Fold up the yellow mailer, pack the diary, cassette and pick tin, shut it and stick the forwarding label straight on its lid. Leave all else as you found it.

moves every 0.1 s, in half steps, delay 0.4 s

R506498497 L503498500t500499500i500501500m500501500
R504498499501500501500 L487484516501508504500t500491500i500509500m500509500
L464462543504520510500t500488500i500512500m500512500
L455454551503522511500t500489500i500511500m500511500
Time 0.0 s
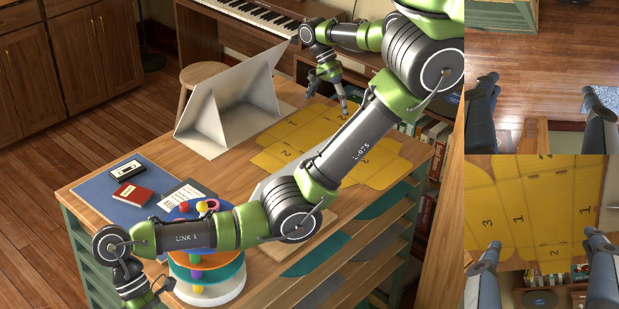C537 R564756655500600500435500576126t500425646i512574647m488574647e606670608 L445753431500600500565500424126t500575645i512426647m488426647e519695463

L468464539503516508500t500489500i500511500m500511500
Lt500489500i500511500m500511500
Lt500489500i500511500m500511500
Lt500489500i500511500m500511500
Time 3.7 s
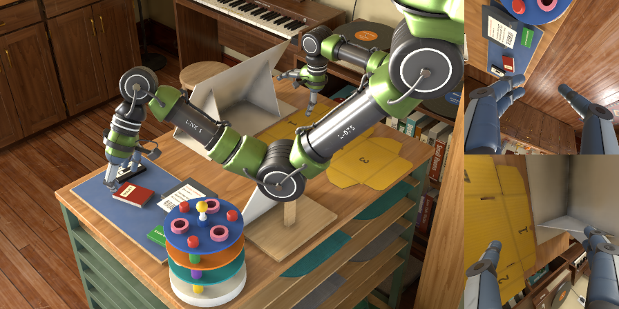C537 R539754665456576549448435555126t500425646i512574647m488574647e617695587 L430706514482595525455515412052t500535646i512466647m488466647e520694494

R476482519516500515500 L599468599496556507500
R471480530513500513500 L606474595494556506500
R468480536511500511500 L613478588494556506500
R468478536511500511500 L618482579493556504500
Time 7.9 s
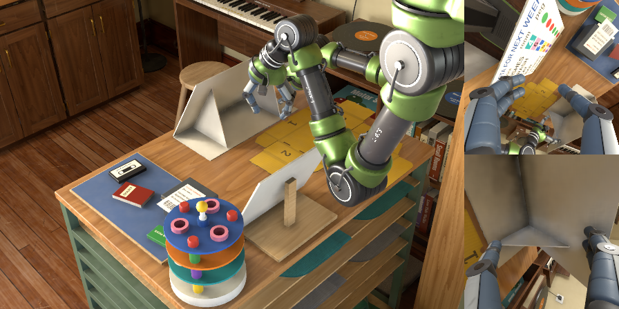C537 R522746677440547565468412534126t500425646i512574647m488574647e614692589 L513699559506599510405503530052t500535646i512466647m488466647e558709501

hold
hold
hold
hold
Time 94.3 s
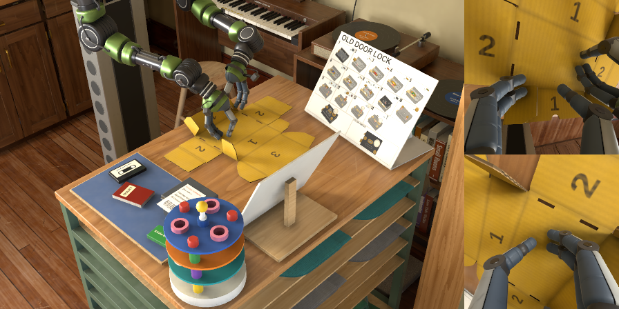C537 R480785658518597483406522524016t500483645i512517647m488514646e378714709 L490775688490595471446470421049t500534645i512467647m488469647e451714784

hold
hold
hold
hold
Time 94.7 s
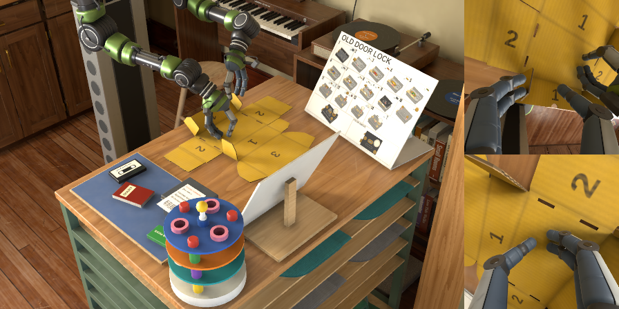C537 R480785658519597483406522524015t500483645i512516646m488514646e378714709 L489765694494597474454475415049t500534645i512467647m488468647e446715791

Rm500532506
hold
L507500499t500496500i500504500m500504500
L539500483494502500500t500488500i500512500m500512500
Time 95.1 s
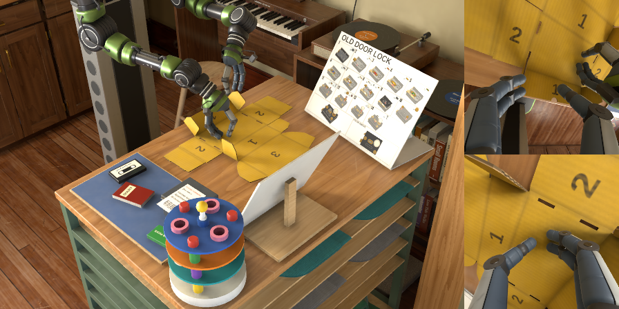C537 R480785658519597483406522524015t500483645i512516646m488515646e378714709 L488764695495597475454475415049t500534645i512467647m488467647e446715791

L576500465489502500500i500512500m500512500
L604500451483504500500t500488500i500513500m500512500
Rm500533505 L618500445480504500500t500498499i500503499m500502499
L622500443479504499500t500494498i500505498m500505498
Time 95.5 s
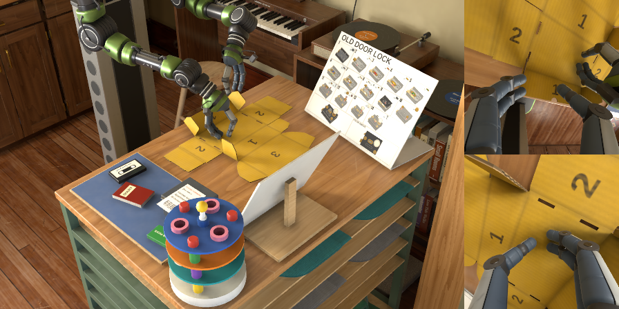C537 R480785658519597483406523524015t500483645i512516646m488514646e378714709 L490764695495596474454475415041t500529645i512471647m488471647e446715790

L622500443480502497500t500500501i500501500m500501500
L622502443480502497500t500496500i500504500m500504500
Rm500532506 L621506451482502499500t500494498i500506499m500505499
L613528473484502499500t500498500i500501500m500502500
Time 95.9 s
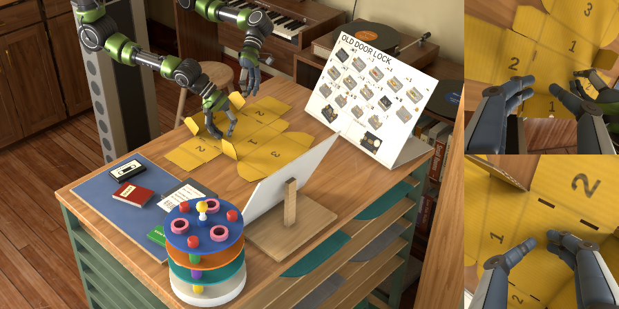C537 R480785658519597483406522524015t500483645i512516646m488515645e378714709 L507764686494593465452466419022t500520644i512481646m488481646e457713780

Rm500531506 L598556497487502499500t500499500i500501500
L569588515t500502502i500498501m500499501
L541604518t500499500i500501500m500501500
L519590513t500501501i500499501m500500501
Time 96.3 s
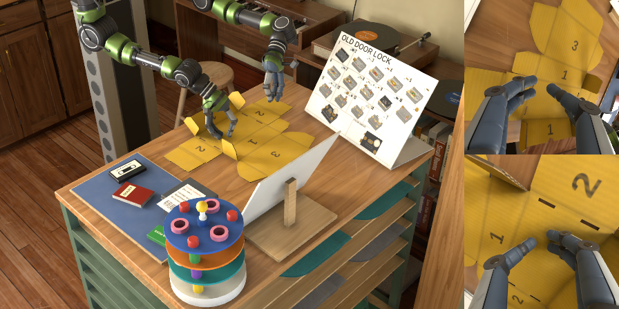C537 R480785658519597483406522524016t500483645i512516646m488515645e378714709 L526765678493589456451459423012t500515644i512486646m488485645e473708769

Rm500530506 L506562508
L500534503
L496520499
Rm500529507 L491508492
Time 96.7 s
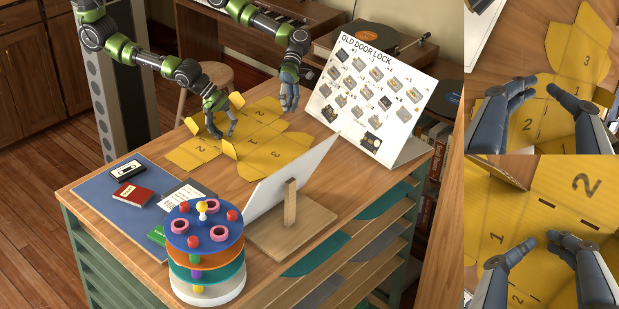C537 R480785658518597483406522524016t500483645i512516646m488515645e378714709 L535780680493588452450456425014t500516645i512485646m488485646e483703765

L486504486
L480502483
Rm500529507 L479500482
L483498486
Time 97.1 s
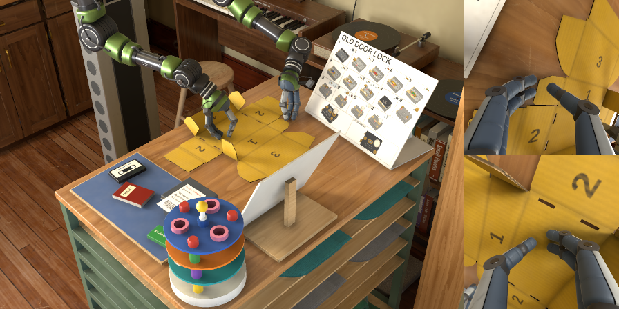C537 R480785658519597483406522524015t500483645i512516646m488515645e378714709 L535784680494588453450456425016t500517646i512484647m488484647e486701763

L487498490m500504499
L490496493m500507498
L491490494501500501500m500510498
L490482493504498499500m500512497
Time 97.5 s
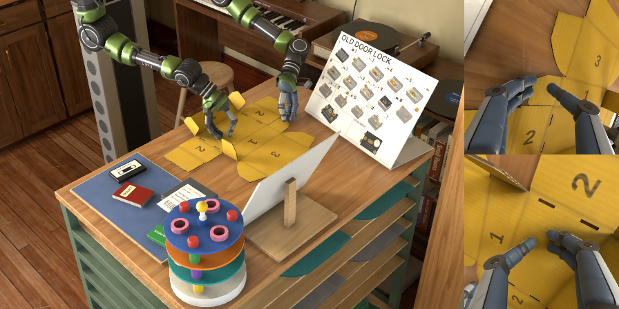C537 R480785658518597482406522524015t500483645i512516646m488515645e378714709 L533784678494588453450457425018t500517646i512484647m488478648e484702762

Rm500528506 L487472490506496494500m500514496
L481468487514492486500m500516495
Rm500528507 L476464482521490479500m500518495
L471466475528488474500m500520494
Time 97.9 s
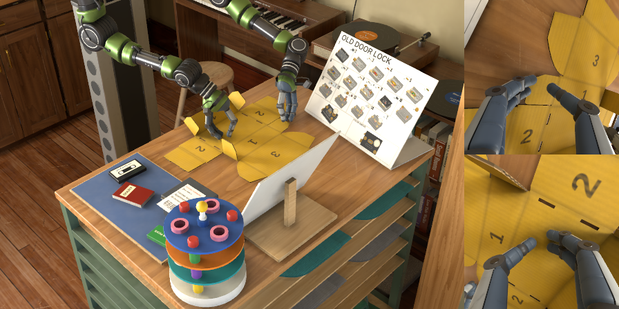C537 R480785658518597483406522524015t500483645i512516646m488515645e378714709 L533782677495589454450458425020t500517646i512484647m488475649e483703763

L466468469529486473500m500521493
L463472466528484471500m500523493
L464476468524486476500m500524492
L481478487508492491500m500525492
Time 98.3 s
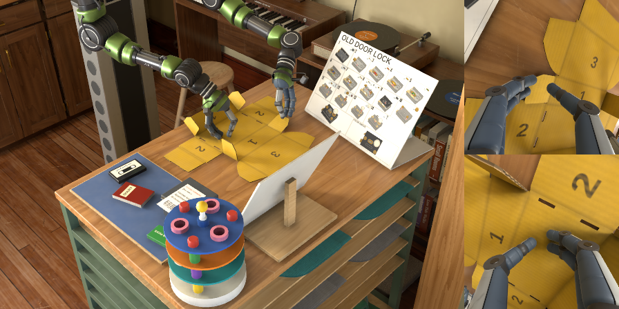C537 R480785658518597482405522524015t500483645i512516646m488515646e378714709 L531777675506593463449471419020t500517646i512484647m488475649e475707765

L507486513490502510500m500524492
L536522538476510524500m500518494
L554552550469514531500m500501500
L549572548465514536500m500488505
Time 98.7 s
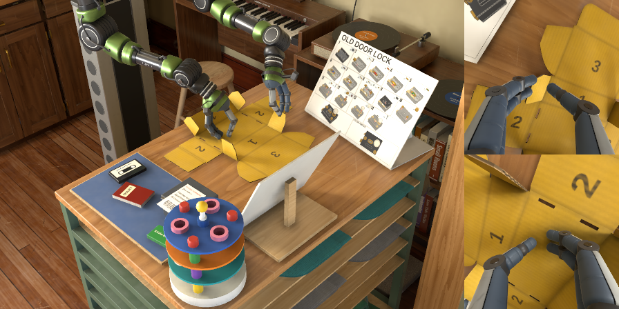C537 R480785658518597482406522524015t500483645i512516646m488514646e378714709 L528771672521595478452490413015t500517646i512484647m488485645e469708764

L533572532465514533500m500485506
Rm500530506 L514552514473510524500m500488504
L500530500
L487514490m500496501
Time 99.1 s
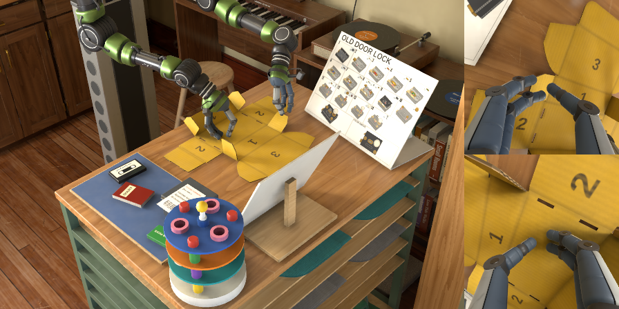C537 R480785658518597483406522524015t500483645i512516646m488514646e378714709 L533778677505593464450471419010t500517646i512484647m488496642e476706765

Rm500530506 L480502483499500501500
L471480475
L466458469
L460446461
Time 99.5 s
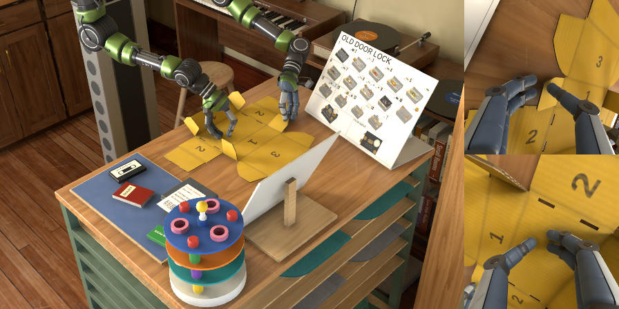C537 R480785658518597483406522524015t500483645i512516646m488515646e378714709 L534784679494588453450457425015t500517646i512484647m488485646e485702762

L454446458
L449460450
L444476445m500501500
L441500443
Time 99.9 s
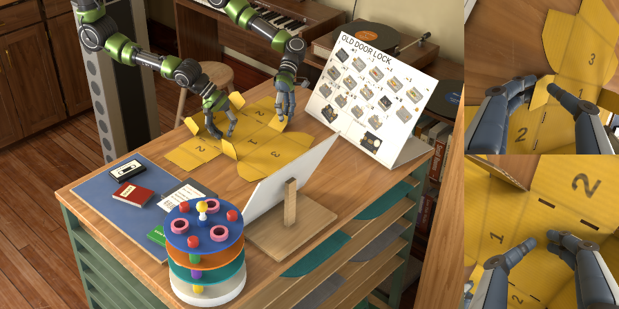C537 R480785658518597483406522524015t500483645i512516646m488515646e378714709 L530780674494588453450457425016t500517646i512484647m488484647e480704763

L443520444m500503499
L450540451m500504499
L459552459
L471544475m500503499
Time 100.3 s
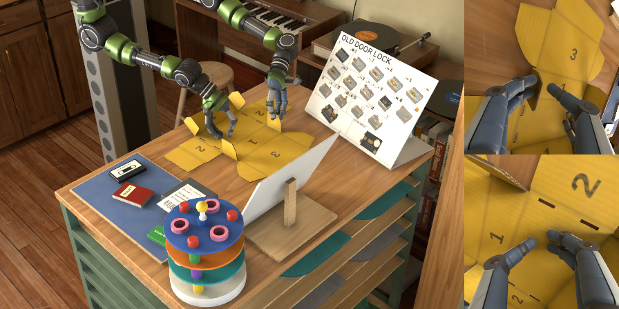C537 R480785658518597483406522524015t500483645i512516646m488515646e378714709 L521775666494588454450457425017t500517646i512484647m488482647e475706762

L487520487m500502499
L499478501
Rm500529506 L510436510
L516410518
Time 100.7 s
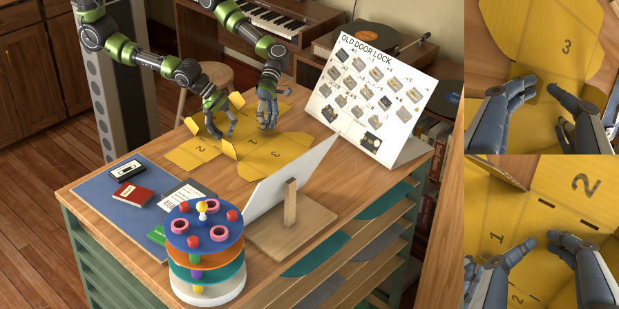C537 R480785658519597483406522524015t500483645i512516646m488515646e378714709 L514781659494588453450457425015t500517646i512484647m488485646e475704757

L520404522m500499501
L516428518m500498501
L510458510
hold
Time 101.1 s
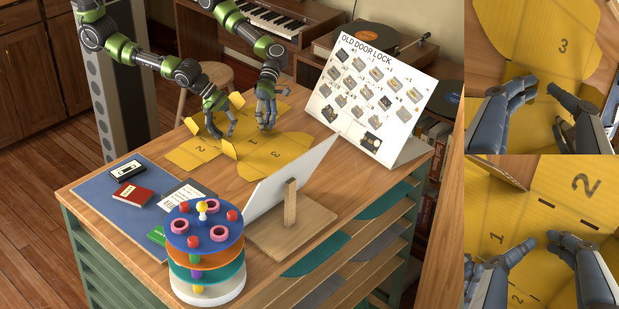C537 R480785658519597483406522524015t500483645i512516646m488515645e378714709 L515775659494588453450457425015t500517646i512484647m488486646e473705760

hold
hold
hold
hold
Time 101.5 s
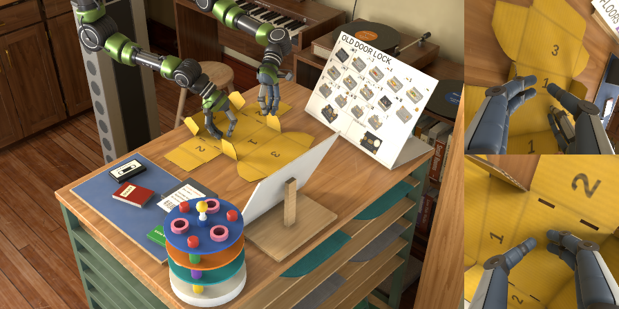C537 R480785658519597483406522524015t500483645i512516646m488515645e378714709 L517766662494588453450457425015t500517646i512484647m488485647e472707763

hold
L506494506513508496500t500505500i500495500m500494500
L513488513527514493500
L519484515538520490500
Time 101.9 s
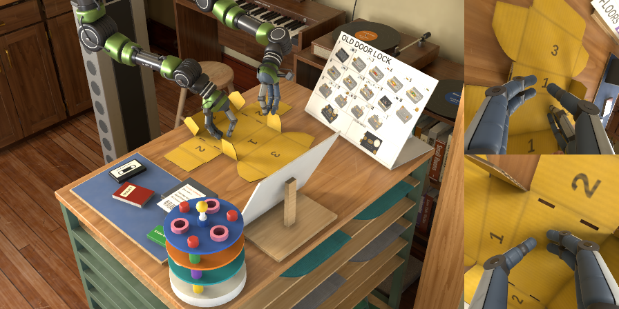C537 R480785658519597483406522524015t500483645i512516646m488515645e378714709 L517766662494588453450457425015t500517646i512484647m488484647e472707763

L521484518544522490500
L521484518545522488500
L521490518545522488500
L519506518542522488500
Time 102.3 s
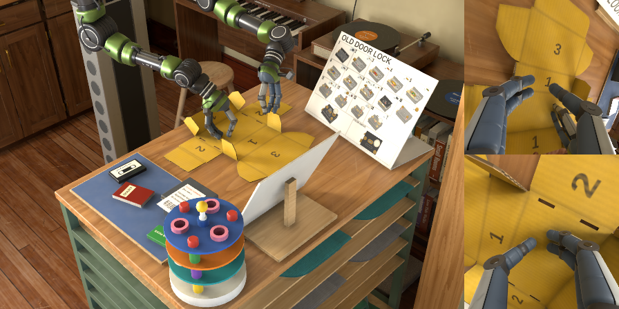C537 R480785658519597483406522524015t500483645i512516646m488515645e378714709 L518764663494593463445466424025t500521646i512480647m488479647e474705760

L517524517538520490500
L511544511527514493500
L507560507517508494500
L503570503508504497500
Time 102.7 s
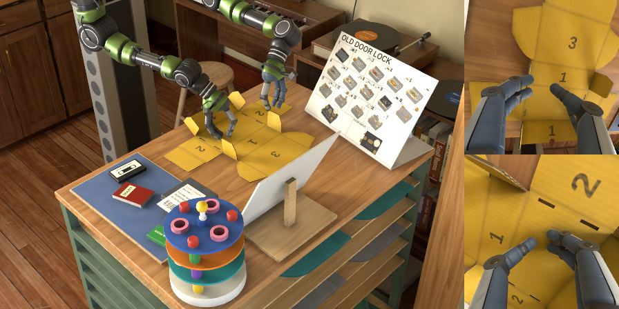C537 R480785658518597483406522524015t500483645i512516646m488515645e378714709 L522763667497599487434489426026t500522646i512479647m488479647e479700752

L500570503
L501550501
hold
hold
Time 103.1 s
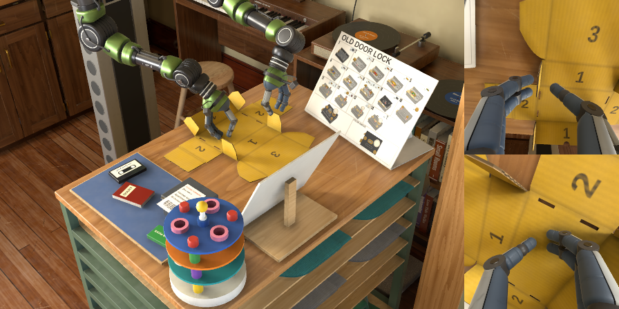C537 R480785658518597483406522524015t500483645i512516646m488515645e378714709 L523772668500600500429500430026t500522646i512479647m488479647e483695746

hold
hold
hold
Rm500529507
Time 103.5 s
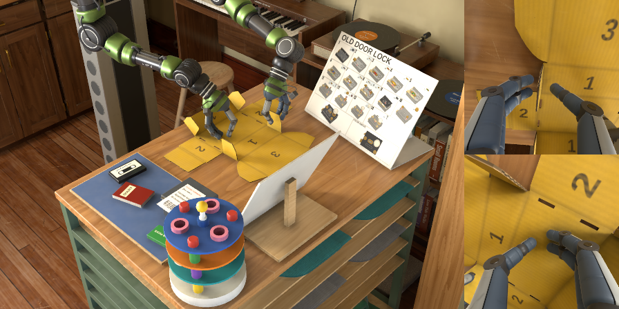C537 R480785658518597483406522524015t500483645i512516646m488515645e378714709 L523778668500600500429500430026t500522646i512479647m488479647e485693744

hold
L497500500
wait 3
Lt500495500i500505500m500504500
Lt500494500i500506500m500505500
Lt500494500i500506500m500505500
Lt500494500i500506500m500505500
Lt500494500i500506500m500505500
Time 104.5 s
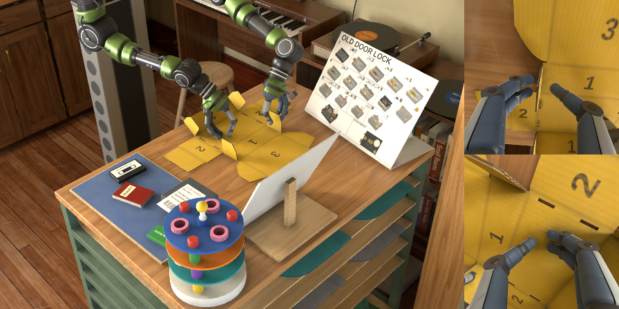C537 R480785658519597483406522524015t500483645i512516646m488515645e378714709 L523778668500600500429500430026t500522646i512479647m488479647e484693744

Lt500494500i500506500m500505500
Lt500494500i500507500m500505500
Lt500494500i500507499m500505500
Li500502499m500505500
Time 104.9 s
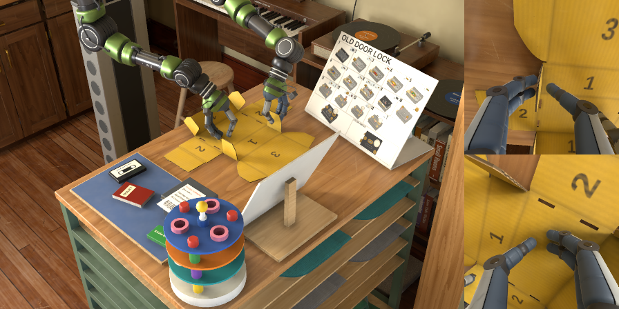C537 R480785658519597483406522524015t500483645i512516646m488515645e378714709 L523778668500600500429500430011t500514646i512487647m488485647e484693744

Lt500500499m500505500
Lt500496498i500505498m500502499
Lt500492496i500508497m500504497
Lt500488495i500510497m500506497
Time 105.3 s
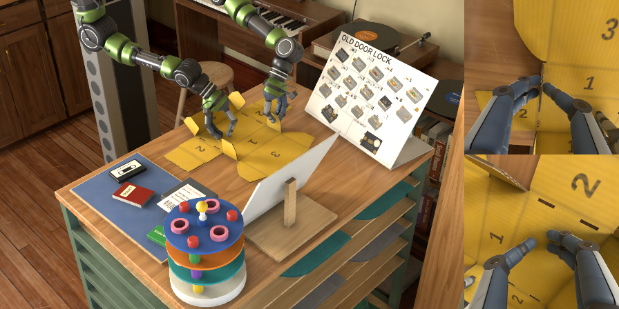C537 R480785658519597483406522524015t500483645i512516646m488515645e378714709 L523778668500600500429500430000t500508646i512491648m488490647e484693744

Lt500487494i500511496m500508497
L499498501499500499500m500508497
L493496507490500490500i500511495
L487492513480500480500
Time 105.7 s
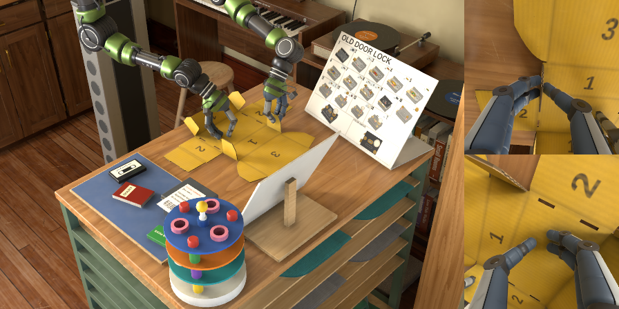C537 R480785658518597483406522524015t500483645i512516646m488515645e378714709 L523778668500600500429500430000t500508646i512492647m488492646e484693744

L482490519471500472500
L478488523467500468500
L476488524466500466500
L476490524466500466500
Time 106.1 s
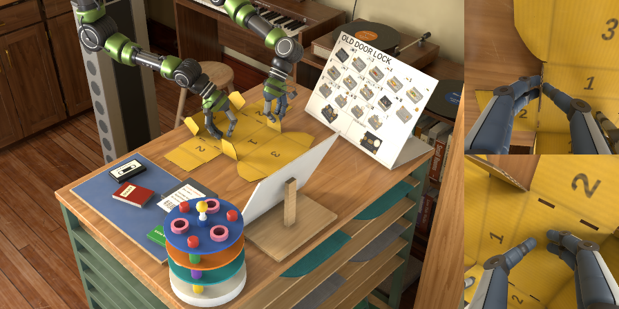C537 R480785658518597483406522524015t500483645i512516646m488515645e378714709 L523778669503600498429500430000t500507646i512492647m488492647e481697748

L475492526466500466500
Rm500530506 L473492524466500466500
L469496529466500466500
L464500534467502468500
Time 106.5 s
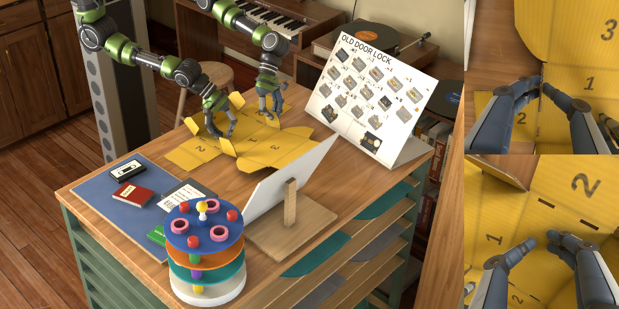C537 R480785658518597483406522524015t500483645i512516646m488515646e378714709 L521776671520596480429500430000t500507646i512492647m488492647e468708763

L459506539467502468500
L457512544470500471500
Rm500528506 L457522544477500478500
L459530541484500485500
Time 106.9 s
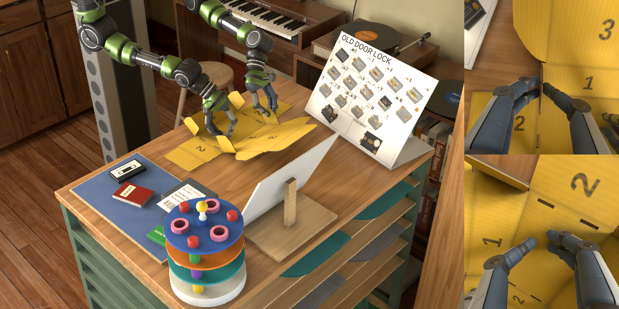C537 R480785659518597483406522524016t500483645i512516646m488515646e378714709 L517775675537585463429500429000t500507646i512492647m488492647e456713777

Rm500527506 L468538533
L476542524
L485536516
Rm500527506
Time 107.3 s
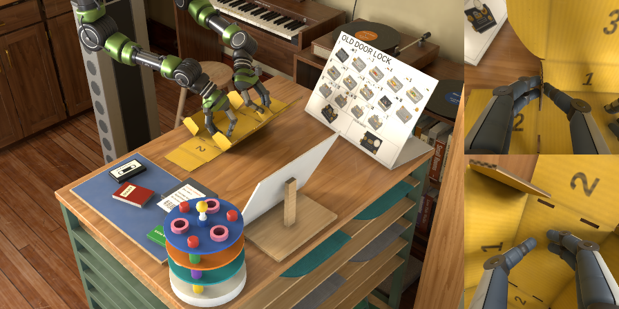C537 R480785659518597483406522524016t500483645i512516646m488516646e378714709 L512776680549572451429500430000t500507646i512492647m488492647e447715789

Lt500490496m500509496
Rm500527506
hold
Rm500526506
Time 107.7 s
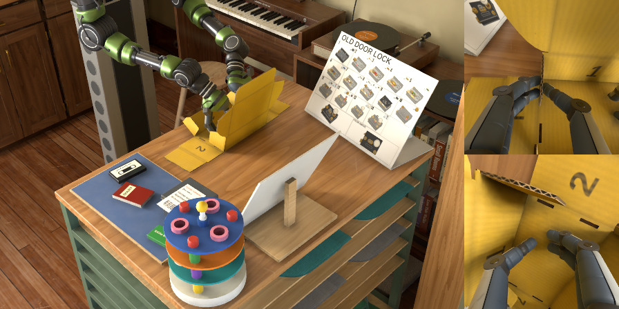C537 R480785659519597483406522524016t500483645i512516646m488516646e378714709 L508779684551569448429500430000t500506645i512492647m488492647e445715792

R492508503t500491500i500509500m500537504 L500514497500500500500
R490474502t500482500i500517500m500548501 L499516499499500499500
R486438500497492500500t500476500i500524500m500558497 L500520500497500497500
R476410499497480494500t500474500i500527500m500560490 L499520501496500496500
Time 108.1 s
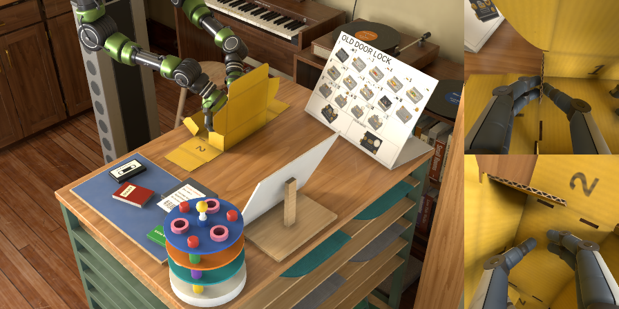C537 R480785659519597483406522524016t500483645i512516646m488516646e378714709 L508780685551569448429500430000t500507645i512492647m488492647e445715792

R470394493497468486500t500473500i500528500m500536488 L499518501496500496500
R457392492501460482500t500474500i500524500m500507499
R449406484511466477500t500475499i500527499m500498504
R439426474527482478500t500474494i500527494m500503501
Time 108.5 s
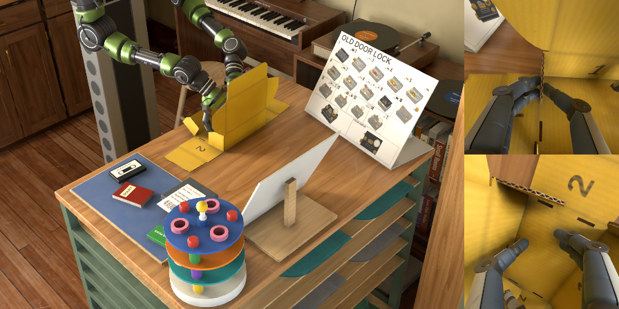C537 R478780659518597483405522523068t500463646i512535647m488560647e375714710 L508781684552567447429500430000t500507645i512492647m488492646e445715793

R436450465542502483500t500473487i500528487m500513492
R436470463554518488500t500472482i500528483m500522486 L500510500
R439486463558526492500t500479486m500518488
R442496465559530494500t500485488i500512492
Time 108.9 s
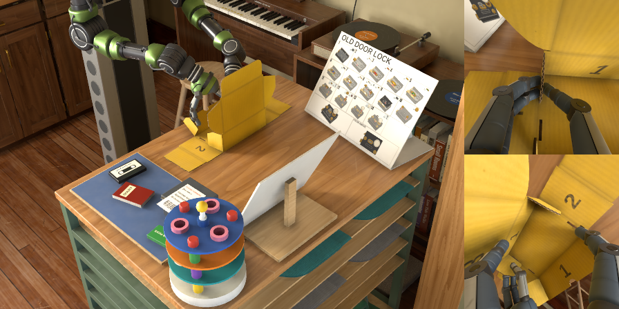C537 R472764657530595490405531506126t500429646i512570647m488579643e367715714 L507782685554565446429500430000t500507645i512492647m488492646e444715793

R446510470559532494500t500491492m500504497
R449524475559532494500
R455546484558532495500
R462568493558532495500t500501500
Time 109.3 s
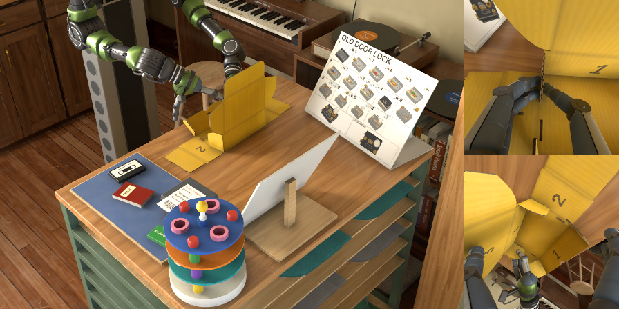C537 R462759652537592514409534523126t500399628i512600630m488600630e368715712 L508782684554565446429500430000t500507645i512492647m488492646e444715793

R466586500559532496500t500502501
R469598506559532496500t500503503
R476586507549526495500t500500499
R485556507t500499499
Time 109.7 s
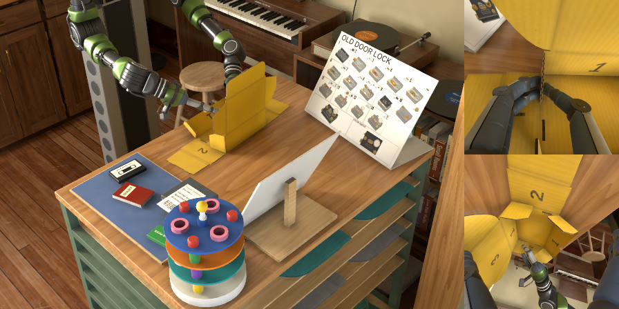C537 R454763649545582535416525548126t500392622i512603628m488602629e369715710 L508782684554565446429500430000t500507645i512492647m488492646e444715793

R493526504513508498500
R497508503t500498498
hold
hold
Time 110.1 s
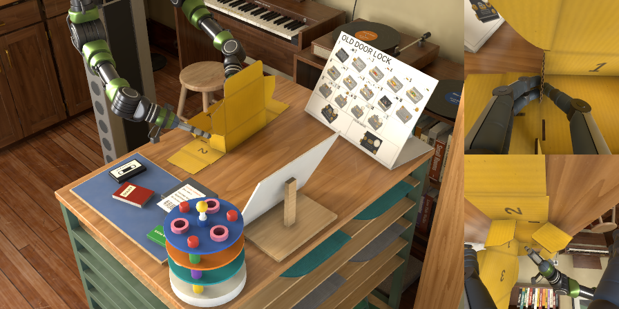C537 R450777649554567551426509566126t500399628i512603628m488602629e371714706 L508782684554565446429500430000t500507645i512492647m488492646e444715793

R521510498499494504500
R541518495499488507500
R554522497499486507500
R554520499497488506500
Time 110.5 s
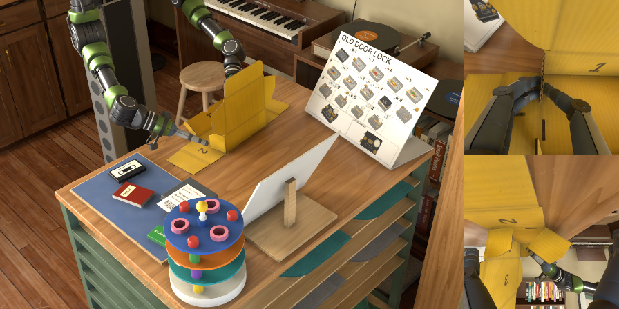C537 R449779650555566552427507568126t500399628i512603628m488602629e371714706 L508782684554565446429500430000t500507645i512492647m488492646e444715793

R551518505
R547516509
R543514514
R540512514
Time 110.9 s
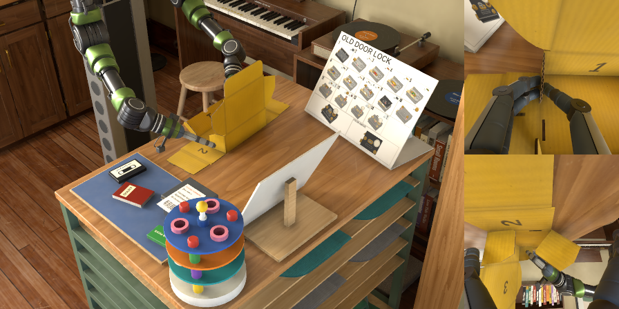C537 R456782649549568555423505563126t500399629i512603628m488602629e375713699 L508782684554565446429500430000t500507645i512492647m488492646e444715793

R528508511
Lm500510495
hold
R503500500
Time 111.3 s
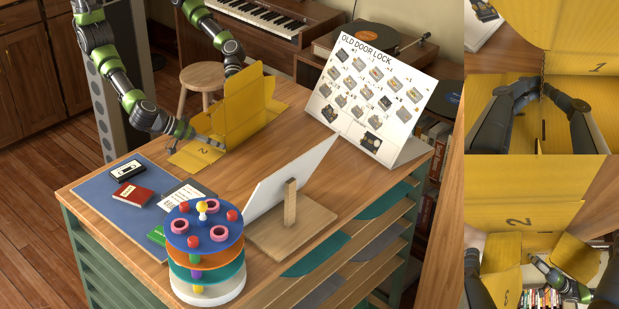C537 R463784651548568555422505562126t500399629i512603628m488602629e379712696 L508782684554565446429500430000t500507645i512492647m488492646e444715793

hold
Rm500498501
hold
Rm500498501
